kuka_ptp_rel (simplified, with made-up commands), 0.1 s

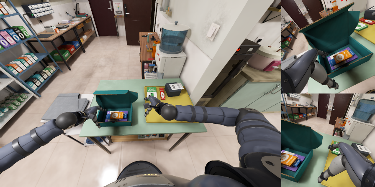R joints 50 50 -80 129 8 -67 105, 473 -93 964, 21 40 -89, 97 -18 15, 96, tips 15 -12 123, 24 106 124, 7 106 126, -10 40 66, -22 39 60. L joints 23 63 -47 124 36 -51 58, 452 206 924, -1 -27 -96, -99 11 -2, 96, tips 15 12 123, 24 -104 125, 6 -106 125, -10 -40 66, -21 -39 60. Torso joints 778. Base. Head -8 48. Camera 128 -10 1488, 66 -9 -74, -13 -99 0

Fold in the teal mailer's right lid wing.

R: PTP_REL {A1 1.61, A2 -0.67, A3 -0.11, A4 -3.60, A5 0.79, A6 3.12, A7 0.22}
L: PTP_REL {A1 1.75, A2 -3.61, A3 -1.08, A4 -2.61, A5 -0.98, A6 -1.64, A7 -1.06}
